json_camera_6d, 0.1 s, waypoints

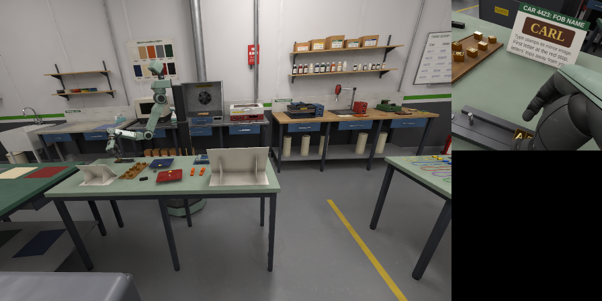R -1016 52 1785, 43 85 32, -7 38 -92, 16, tips 20 31 149, 20 82 150, 8 51 88, -13 48 79. Base. Camera 730, -6 -92 -38
{"arm": {"position": [-1.016, 0.052, 1.785], "rotation": [0.902, -0.371, -0.221, -0.068, 0.384, -0.921], "gripper": 0.016, "thumb": [0.020, 0.031, 0.149], "index": [0.020, 0.082, 0.150], "middle": [0.008, 0.051, 0.088], "ring": [-0.013, 0.048, 0.079]}, "base": [0.000, 0.000, 0.000]}

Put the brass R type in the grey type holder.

{"arm": {"position": [-1.016, 0.051, 1.785], "rotation": [0.902, -0.371, -0.221, -0.068, 0.384, -0.921], "gripper": 0.017, "thumb": [0.019, 0.030, 0.149], "index": [0.020, 0.080, 0.150], "middle": [0.008, 0.052, 0.090], "ring": [-0.013, 0.049, 0.079]}, "base": [0.000, 0.000, 0.000]}
